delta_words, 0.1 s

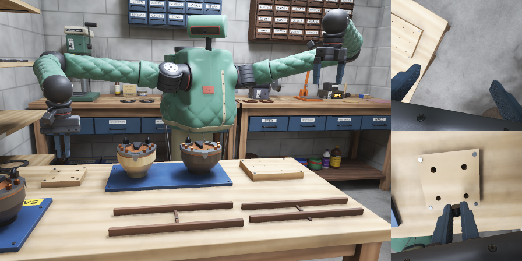R -422 298 862, 0 100 -1, -96 0 -29, 13. L 496 57 1062, 0 100 0, 90 0 43, 110. Base. Camera 1198, 1 24 97, 100 -2 0

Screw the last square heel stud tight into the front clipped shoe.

R right 43 up 29 away 6 ccw 18 close 13 L right 0 B500500500
